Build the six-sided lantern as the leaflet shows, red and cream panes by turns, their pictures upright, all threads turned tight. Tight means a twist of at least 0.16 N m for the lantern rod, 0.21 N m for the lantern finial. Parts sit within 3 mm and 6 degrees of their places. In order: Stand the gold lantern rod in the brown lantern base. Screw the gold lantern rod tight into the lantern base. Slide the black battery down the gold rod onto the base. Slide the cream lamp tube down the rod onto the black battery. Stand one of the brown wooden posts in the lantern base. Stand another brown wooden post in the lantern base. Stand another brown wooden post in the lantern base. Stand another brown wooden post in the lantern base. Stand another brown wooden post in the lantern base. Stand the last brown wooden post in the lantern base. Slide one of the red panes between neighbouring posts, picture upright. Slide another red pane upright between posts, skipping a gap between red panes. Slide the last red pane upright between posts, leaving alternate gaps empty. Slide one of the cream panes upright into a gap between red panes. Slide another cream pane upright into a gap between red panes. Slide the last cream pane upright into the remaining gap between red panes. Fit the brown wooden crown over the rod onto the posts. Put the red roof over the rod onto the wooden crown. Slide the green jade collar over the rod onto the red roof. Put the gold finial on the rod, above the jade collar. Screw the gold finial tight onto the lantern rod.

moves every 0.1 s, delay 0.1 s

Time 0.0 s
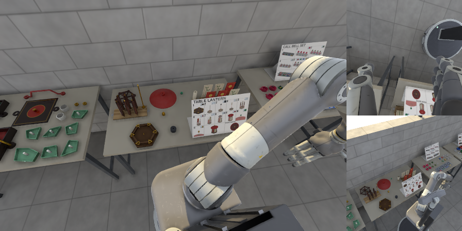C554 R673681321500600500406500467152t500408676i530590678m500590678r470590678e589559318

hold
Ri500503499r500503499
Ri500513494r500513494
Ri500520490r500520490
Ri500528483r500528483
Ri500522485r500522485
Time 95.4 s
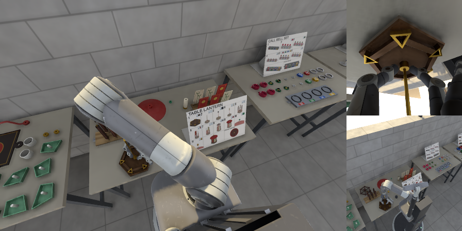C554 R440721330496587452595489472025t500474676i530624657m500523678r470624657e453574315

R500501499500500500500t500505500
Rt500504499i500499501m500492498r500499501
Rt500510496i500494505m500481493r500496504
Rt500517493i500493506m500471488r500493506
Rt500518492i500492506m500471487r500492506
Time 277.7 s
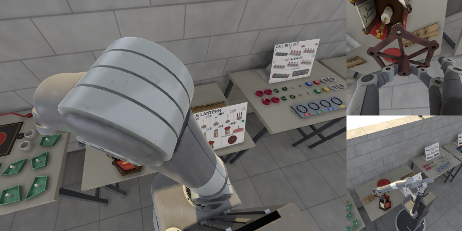C554 R419644343504586551402492521023t500475675i530595676m500522677r470600675e492531275

R521496469500513498500
R515505477500509499500
R508512487499505499500
R502513494499503499500
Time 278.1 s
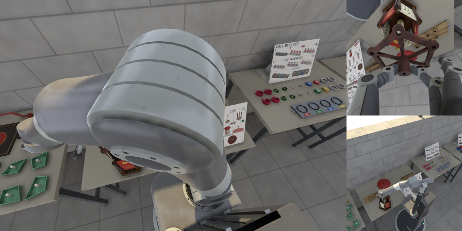C554 R429642329514586550408493539023t500475675i530595676m500522677r470600675e499529273

R501510498
R501506499
R501503500
hold
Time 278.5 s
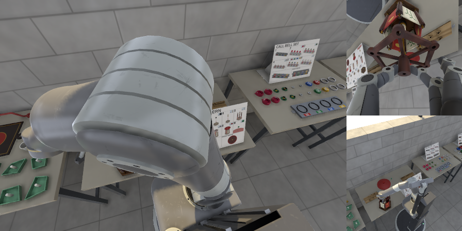C554 R430647327516586549409494541023t500475675i530595676m500522677r470600675e496530272

hold
hold
hold
R500509500
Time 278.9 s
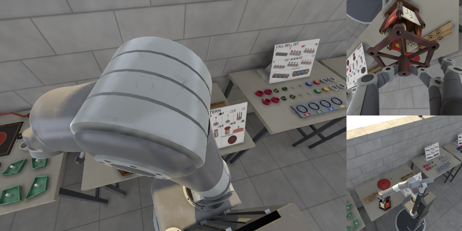C554 R430647327516586549409494541023t500475675i530595676m500522677r470600675e496530272

R500519500
R500524500e484506494
R500524500
R501524499
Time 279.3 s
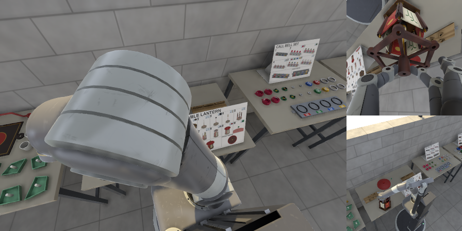C554 R430656327517586549409494541023t500475675i530595676m500522677r470600675e491532271

R501525500
R500525500500499500500
R500523500
R500519500
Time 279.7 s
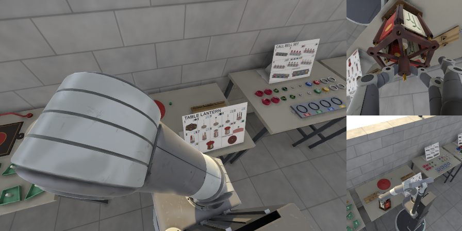C554 R430667327517585549409495541023t500475675i530595676m500522677r470600675e483535269

R501515500
R501510500
R500505500500500501500
R501502500
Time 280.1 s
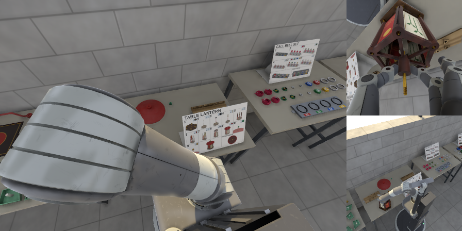C554 R430673327516586549409494541023t500475675i530595676m500522677r470600675e478538268

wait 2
R500501500t500519493m500471488
Rt500506498m500490497
Rt500499500m500501500
Rt500498500m500502500
Rt500497500m500502500
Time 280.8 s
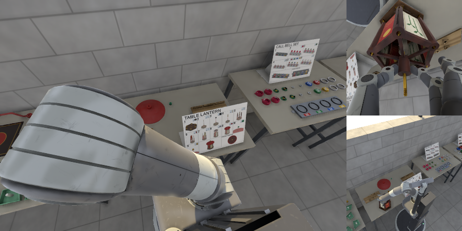C554 R430673327516586549409494540026t500474675i530595676m500524678r470600675e478538268

Rt500496500m500503500
Rt500494500i500514492m500505500r500512493
Rt500496500i500522487r500518488
R500499500t500497501i500523485r500517488
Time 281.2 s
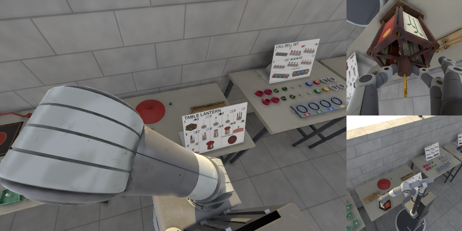C554 R430673327516586549409494540034t500470675i530597675m500527678r470602674e478539268

Ri500515489r500513489
Ri500509492r500509492
Ri500506495r500507495
hold
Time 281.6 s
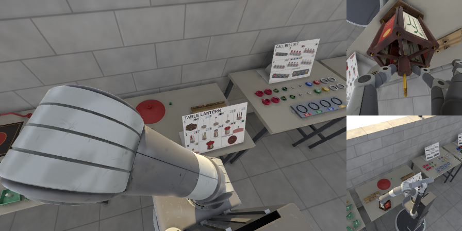C554 R430673327516586549409494540039t500467676i530620660m500530678r470620660e478538268

hold
R501497500
R501488500
R501477502t500496500m500505500
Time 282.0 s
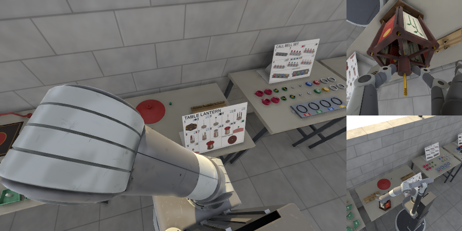C554 R430673327516586549409494541039t500467676i530624657m500530678r470624657e478538268

R502469507499500500500t500495500m500506500
R503467514498500501500t500495500
R505475524497500501500
R507486534495500502500
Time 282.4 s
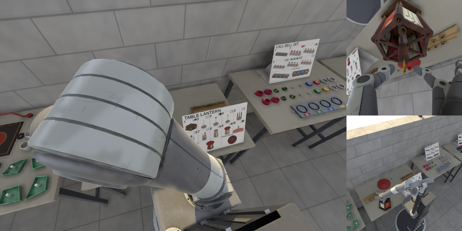C554 R431660331515587548409493540048t500463676i530624657m500535678r470624657e488533272

R509499545494500502500
R512509553493499503500
R513517555492499504500
R512521554493500504500
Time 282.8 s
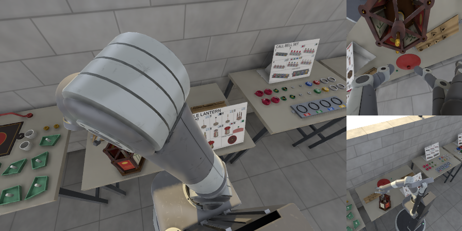C554 R435659349512591540409495540051t500462676i530624657m500536678r470624657e489532281

R512523552493500504500e483513532
R511523550493499504500e485515535
R511523548494499504500
R512523548494499504500
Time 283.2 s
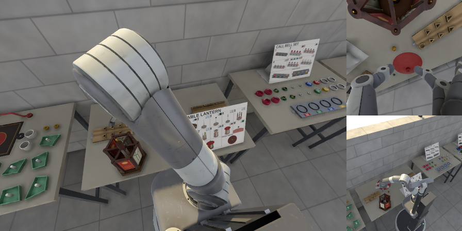C554 R440669372508595529409495540051t500462676i530624657m500536678r470624657e482538295

R511524550493499504500
R511525552493500504500
R512526553493500504500
R512526552493499504500
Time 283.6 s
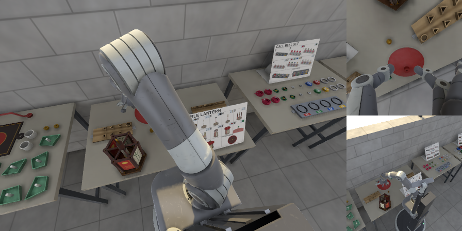C554 R445680395503598518409495540051t500462676i530624657m500536678r470624657e480548317

R512528552493499504500
R511531551493500504500
R509533544494500504500
R507534534496499504500
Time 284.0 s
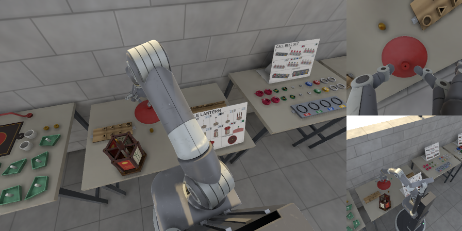C554 R450692418499600507409496540051t500462676i530624657m500536678r470624657e484565341

R504530521498499503500
R501523510
R500515502
R500509500
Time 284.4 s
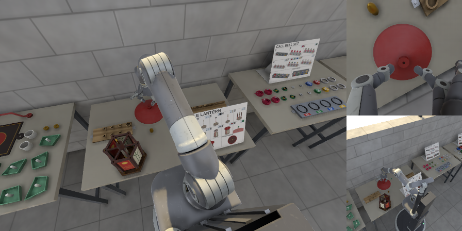C554 R452705428495600502408495539051t500462676i530624657m500536678r470624657e486579352

hold
R499502500
hold
hold
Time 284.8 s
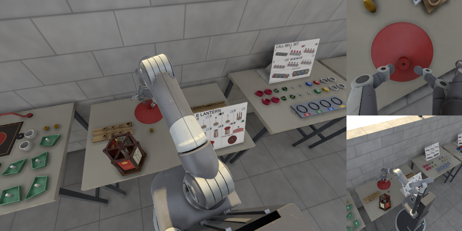C554 R452708428495600502408495540051t500462676i530624657m500536678r470624657e486580353

hold
R500509499
R500518499
R500519500499501500500
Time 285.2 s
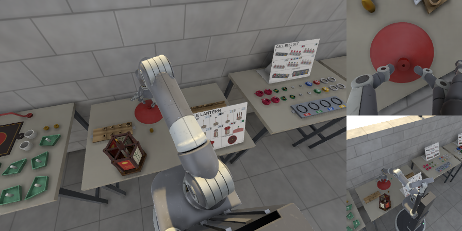C554 R452711428495600502408495540051t500462676i530624657m500536678r470624657e486581354

R500514500t500504500m500496500
R500509500500500500500t500512500m500489500
R500506499t500512500m500489500
Rt500504500m500497500
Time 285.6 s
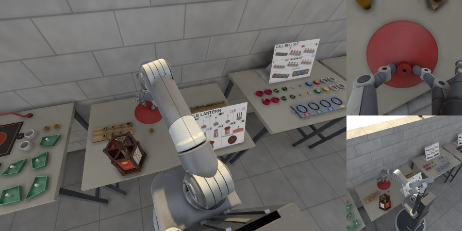C554 R452716428495600502409495540039t500468676i530624657m500530678r470624657e485586355

Rt500506498i500498502m500490497r500498502
R499500500t500516494i500493506m500475490r500493506
Rt500525490i500493506m500462483
Rt500525490i500492506r500492506
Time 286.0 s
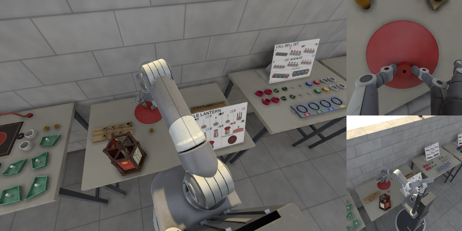C554 R452717428495600502409495540032t500471675i530621660m500526677r470621661e485586355

Rt500526490i500492506m500462483r500492506
Ri500492506r500492506
Rt500521493i500492505m500469488r500492505
R500497500t500515495i500492505m500477492r500492505
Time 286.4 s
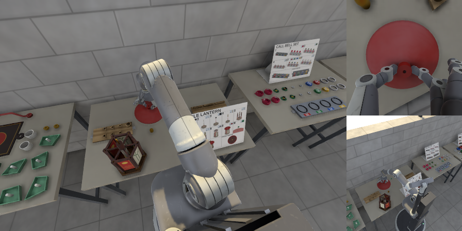C554 R452717428495600502409495540030t500472675i530611667m500526677r470611668e485587355

R500488500t500511497i500492505m500483495r500492505
R500476500i500492505r500492505
R500462498i500492505r500492504
R500452496t500514495i500495503m500478492r500496502e501470484
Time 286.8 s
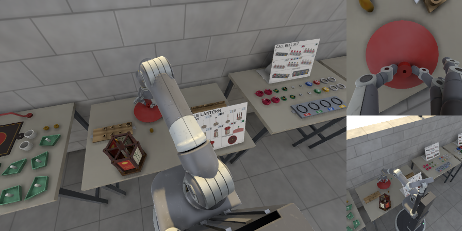C554 R452710428495600502409495540032t500471675i530602673m500527678r470602674e486583354

R499446492t500517494i500498501m500474490r500498501
R498445489t500520493m500470488r500497501
R496445485t500522492m500467486r500498501
R496447480499499499500t500524491m500463484r500498501
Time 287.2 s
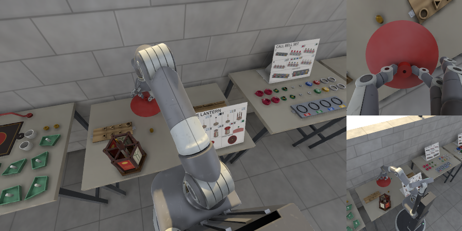C554 R451686424495600502409494540031t500472675i530598675m500526677r470597676e487568346

R495450474t500526490i500499500m500462482r500498500
R493452470r500498500
R492456465499499500500i500499500
R491460460t500525490i500498501
